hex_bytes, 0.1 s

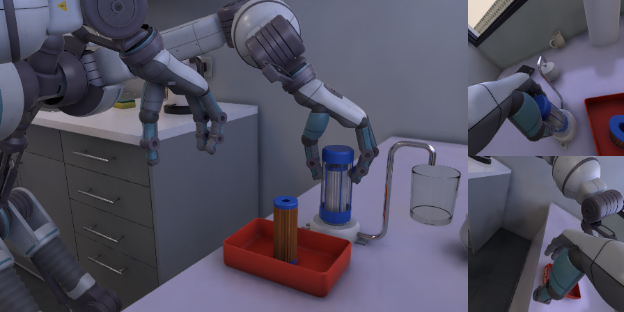R -94 175 664, -1 100 0, 73 0 69, 85, tips 21 5 154, 30 111 155, 6 111 155. L 182 240 712, 0 100 1, -98 0 18, 45, tips 21 -25 153, 30 -91 154, 5 -89 155. Camera 367, -1 28 96, 100 2 0

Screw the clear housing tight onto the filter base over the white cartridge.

8007FE800800800801486800800800800800800800800800802800800800800A15C04800800800800800800800800800
